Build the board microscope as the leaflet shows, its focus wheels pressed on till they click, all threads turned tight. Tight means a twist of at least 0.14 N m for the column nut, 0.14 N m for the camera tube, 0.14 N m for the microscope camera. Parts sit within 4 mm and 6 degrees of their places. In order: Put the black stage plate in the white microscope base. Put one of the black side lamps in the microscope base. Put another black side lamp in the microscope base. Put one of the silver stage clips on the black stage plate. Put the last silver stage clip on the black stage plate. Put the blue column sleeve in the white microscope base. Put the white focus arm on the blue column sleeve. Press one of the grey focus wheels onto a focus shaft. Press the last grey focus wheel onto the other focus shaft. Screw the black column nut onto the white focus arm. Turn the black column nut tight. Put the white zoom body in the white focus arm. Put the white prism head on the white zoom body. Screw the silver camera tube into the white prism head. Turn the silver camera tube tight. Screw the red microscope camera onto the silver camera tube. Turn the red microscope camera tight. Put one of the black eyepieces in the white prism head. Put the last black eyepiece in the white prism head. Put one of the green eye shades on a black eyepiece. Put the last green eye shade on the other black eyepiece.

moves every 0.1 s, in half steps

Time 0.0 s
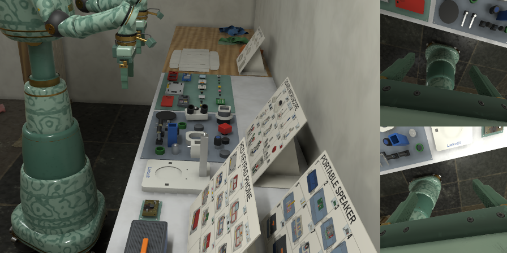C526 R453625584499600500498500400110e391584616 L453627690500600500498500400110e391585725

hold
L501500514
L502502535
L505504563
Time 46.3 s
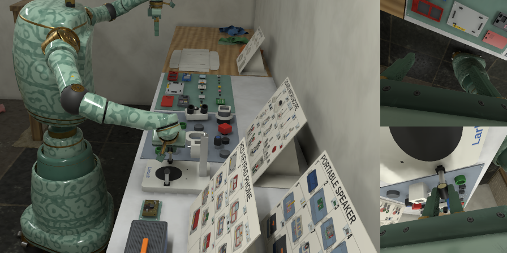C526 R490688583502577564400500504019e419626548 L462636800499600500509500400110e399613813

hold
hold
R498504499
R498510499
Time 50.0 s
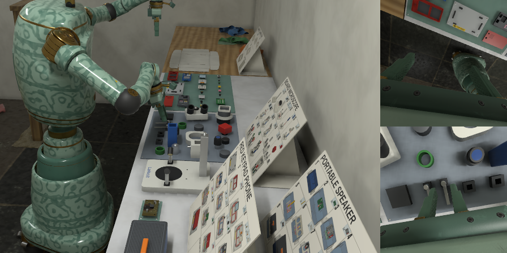C526 R481694660530595499496500400028e452644589 L462636800499600500509500400110e399613813

hold
hold
R503508497
R505518497
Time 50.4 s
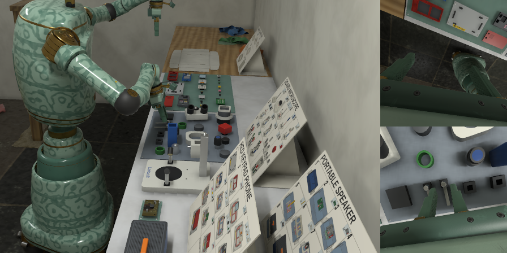C526 R482695659530595499496501400028e452644588 L462636800499600500509500400110e399613813

R507526498
R508530499
R508526499
R506518499
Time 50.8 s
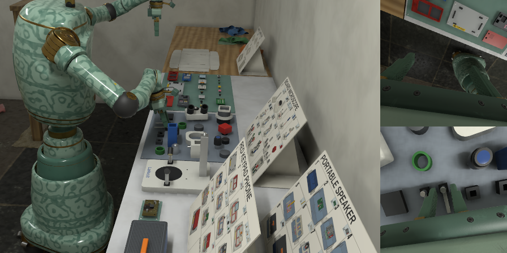C526 R483700659529596499496501400028e450647589 L462636800499600500509500400110e399613813

R503510500
R500506500
hold
hold
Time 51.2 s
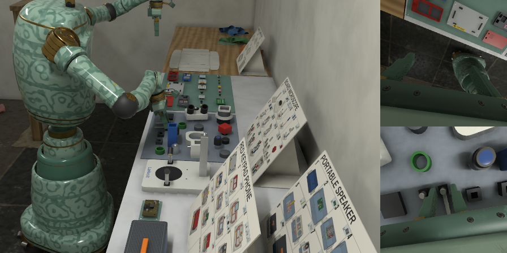C526 R484702659530596499496501400028e450648589 L462636800499600500509500400110e399613813

R500498500500500500472
hold
hold
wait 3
R498492499
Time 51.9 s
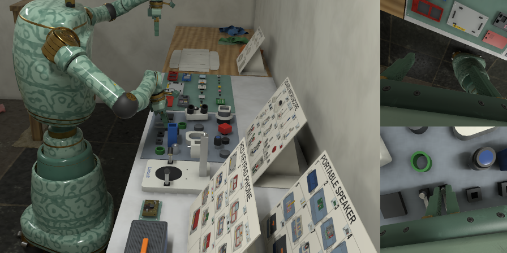C526 R484702659529596499496501400011e450648589 L462636800499600500509500400110e399613813

R498482499
R500478500
R500474497
R501452486
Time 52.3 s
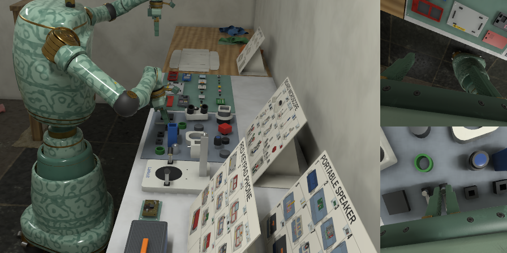C526 R484696659530596499496501400011e451646589 L462636800499600500509500400110e399613813

R507426469
R511416445500500503500
R516418420
R518434401499500504500
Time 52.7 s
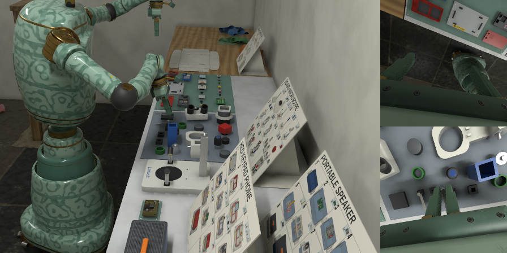C526 R487679645529596500496501400011e451635578 L462636800499600500509500400110e399613813

R521448388
R524462385
R524474382499500502500
R524488378
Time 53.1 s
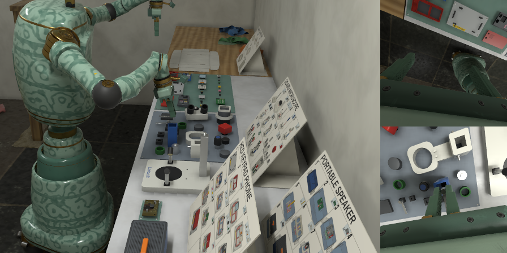C526 R491672624528596500496501400011e440627561 L462636800499600500509500400110e399613813

R524498378500500503500
R524510378
R523520380499500502500
R524530382
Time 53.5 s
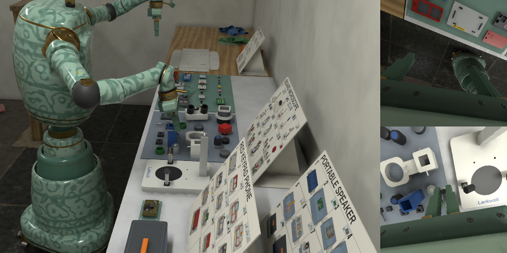C526 R497675594525597500497501400011e427622551 L462636800499600500509500400110e399613813

R524536385499500502500
R521546388
R520554393
R518558401497500500500
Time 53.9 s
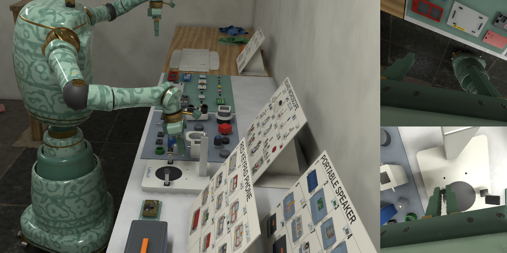C526 R502684573524597500497501400011e421622547 L462636800499600500509500400110e399613813

R517560413
R512554435
R508542458
R502524481500500500500
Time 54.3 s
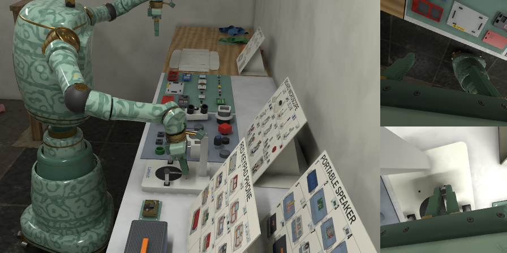C526 R505696557524597499497500400011e422625548 L462636800499600500509500400110e399613813

R501508496
hold
hold
hold
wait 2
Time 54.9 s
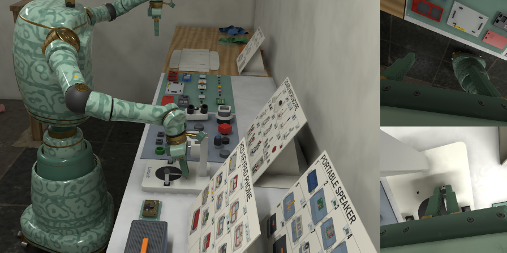C526 R505697557524597499497500400011e422626549 L462636800499600500509500400110e399613813

R500498503
hold
hold
hold
R500504500500498500500
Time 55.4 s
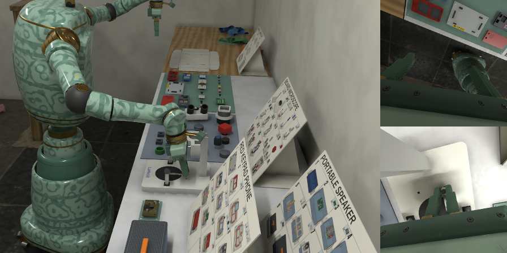C526 R505697558524597499497500400011e422626549 L462636800499600500509500400110e399613813

R500508500
R500508500
R498506499
R498504499
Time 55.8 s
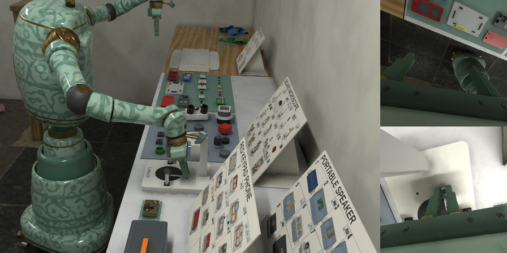C526 R505699558524597499497500400011e422627549 L462636800499600500509500400110e399613813

R498506499
R499510502
R499512502
hold
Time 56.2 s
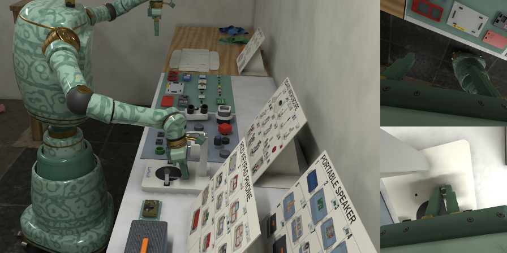C526 R505701558524597499497500400011e423628550 L462636800499600500509500400110e399613813

R498504499
hold
hold
R497500500500500500512
hold
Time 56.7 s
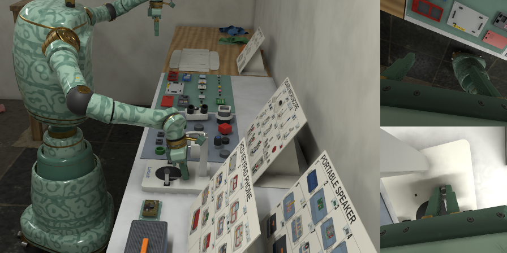C526 R505701558524597499498500400019e422628550 L462636800499600500509500400110e399613813

R500500500
hold
R497490500
R493474502
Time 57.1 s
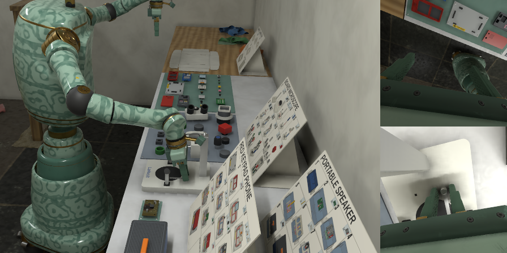C526 R505701558524597499498500400023e422627549 L462636800499600500509500400110e399613813

R487456516
R483444540
R480438566
R477438592
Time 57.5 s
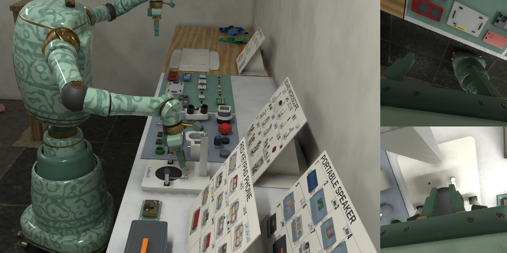C526 R501689566524597499498500400023e420622547 L462636800499600500509500400110e399613813

R477444608501500498500
R476452615
R474462618501500498500
R476470622
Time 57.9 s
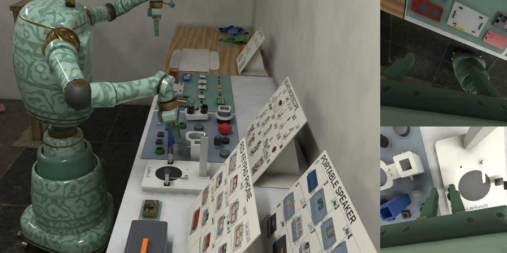C526 R496679590526597499497500400023e423622548 L462636800499600500509500400110e399613813

R476480625501500498503
R476488625
R476496625
R476504625501500498500
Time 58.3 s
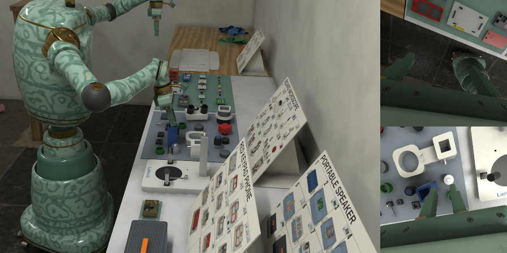C526 R491676616527596499497500400026e435628557 L462636800499600500509500400110e399613813

R474512623
R476518622500500497500
R477526620
R476536618501500498500
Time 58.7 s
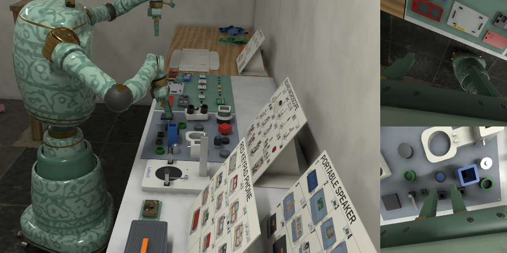C526 R486680643528596499497500400026e449635575 L462636800499600500509500400110e399613813

R479540612
R479546604501500498500
R485546585
R489540561501500498500
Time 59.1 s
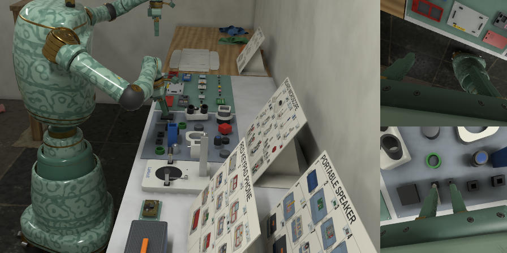C526 R482690665529596499496500400026e455642594 L462636800499600500509500400110e399613813

R494528536
R497512513
R499504502
R498500499
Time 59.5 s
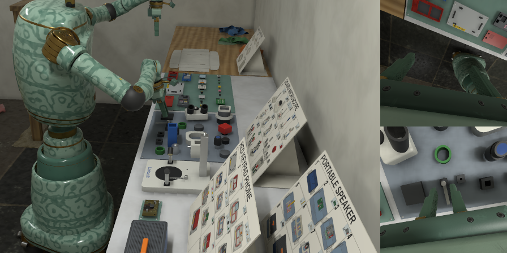C526 R481694670530596499496500400026e455645599 L462636800499600500509500400110e399613813

hold
hold
hold
R500500497
hold
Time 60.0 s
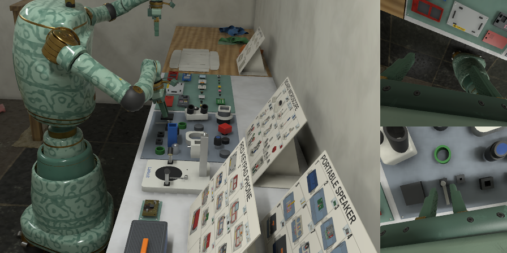C526 R481694670529596499496501400026e455645598 L462636800499600500509500400110e399613813

hold
hold
R503506500
R506516499
R507526501
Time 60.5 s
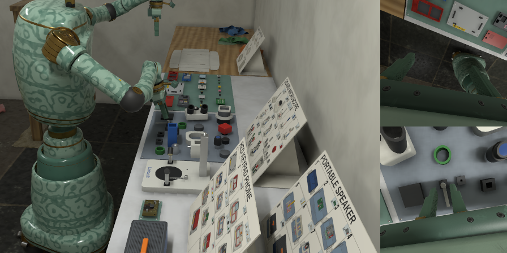C526 R482696670529596499496500400026e455646598 L462636800499600500509500400110e399613813

R508530499
R508526499
R506518499
R503510500
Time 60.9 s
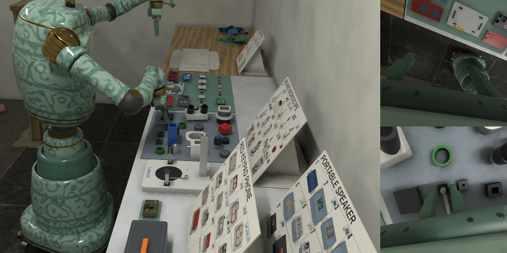C526 R484701670529596499496500400026e453648599 L462636800499600500509500400110e399613813

R502506501
hold
hold
R498498499500500500474
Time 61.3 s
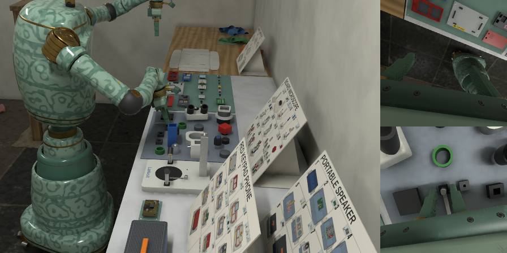C526 R484702670529596499496501400026e453649599 L462636800499600500509500400110e399613813

hold
hold
hold
hold
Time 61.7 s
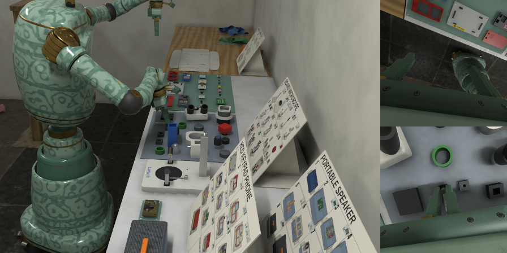C526 R484702670529596499496501400010e453649599 L462636800499600500509500400110e399613813

hold
R498492499
R498484499
R500478500
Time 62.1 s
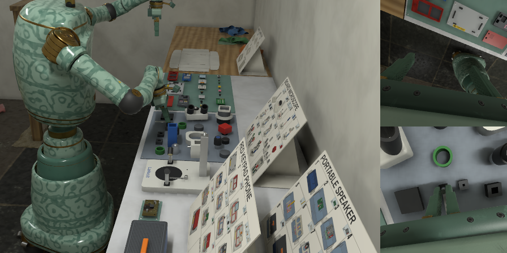C526 R484700670529596500496501400010e453648599 L462636800499600500509500400110e399613813

R500472497
R503450484
R507428467
R513422436
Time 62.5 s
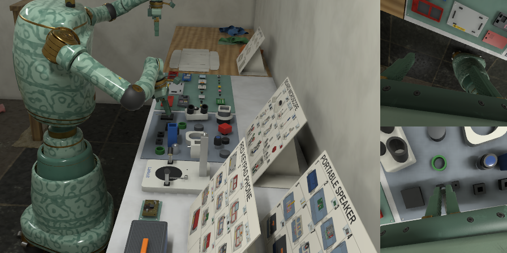C526 R485688665530595500497501400011e455642595 L462636800499600500509500400110e399613813

R519428410500500503500
R525438394499500504500e477460411
R525448387
R525458384499500502500
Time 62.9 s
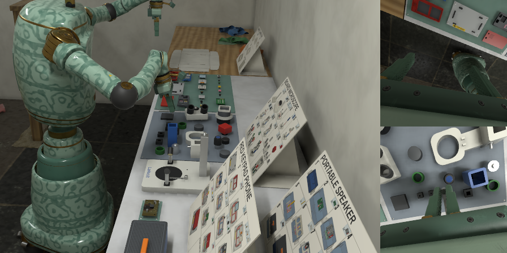C526 R490675642528596500497501400011e451633577 L462636800499600500509500400110e399613813

R525464381499500502500
R526472379497500503500
R527478378
R526486379500500503500
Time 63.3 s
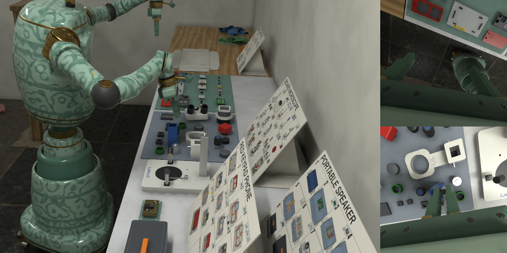C526 R496670616526596499497500400011e440626561 L462636800499600500509500400110e399613813

R524492378
R524504378499500502500
R526516379
R525534387499498502500
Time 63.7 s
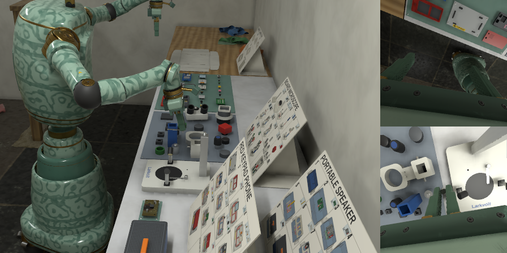C526 R502672590524597500498500400011e428623551 L462636800499600500509500400110e399613813

R523552395
R517574419
R512588440
R507586467
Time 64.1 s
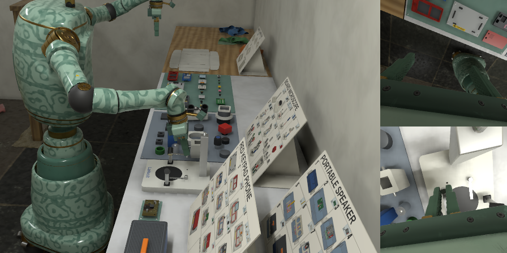C526 R505689573524597500498500400011e424625550 L462636800499600500509500400110e399613813

R501574486500500500500
R498544499
hold
hold
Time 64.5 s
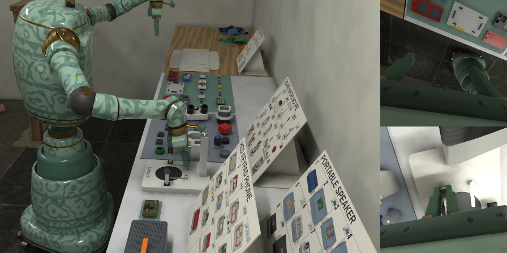C526 R505697572524597500498500400011e424629551 L462636800499600500509500400110e399613813

hold
R500500500
hold
R499500502500496500500
R500500503500492500500
R502502501500492500500
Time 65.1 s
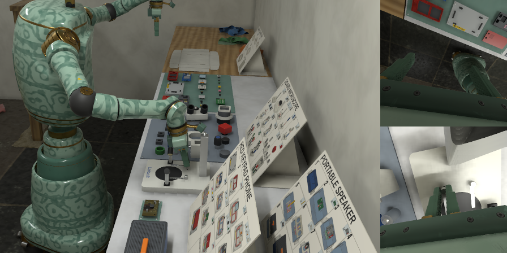C526 R505697573524597500501500400011e425629551 L462636800499600500509500400110e399613813

hold
R500504500
R500504500
R498506499
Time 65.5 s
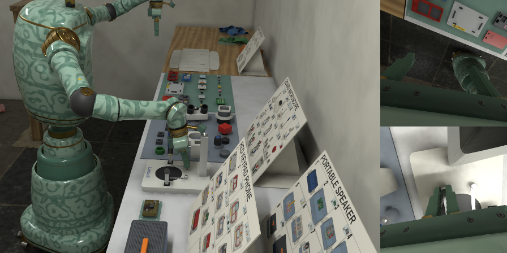C526 R506698573523597501503500400011e425630552 L462636800499600500509500400110e399613813

R497506500
R499506502
R499510502
R500510500
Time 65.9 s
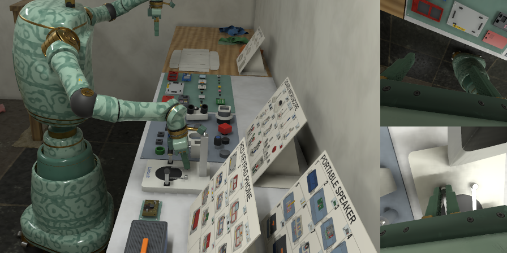C526 R506699573524597501503500400011e425631552 L462636800499600500509500400110e399613813

R500506500
hold
hold
R498500499
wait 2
R498500499500500500512
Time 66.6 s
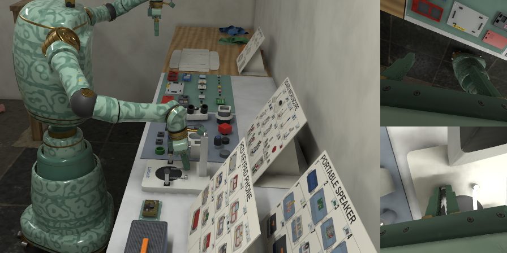C526 R506701573524597501503500400011e425631552 L462636800499600500509500400110e399613813

hold
hold
hold
R499490502
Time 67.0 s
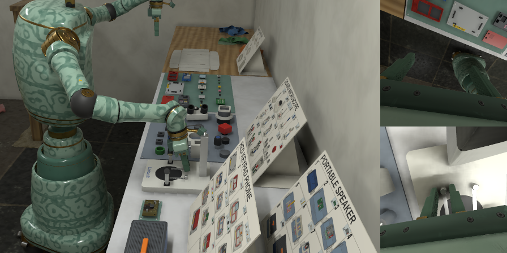C526 R506701573524597501503500400023e425631552 L462636800499600500509500400110e399613813

R493476502
R488468511502490501500
R485466531505472504500
R484466549509454505504
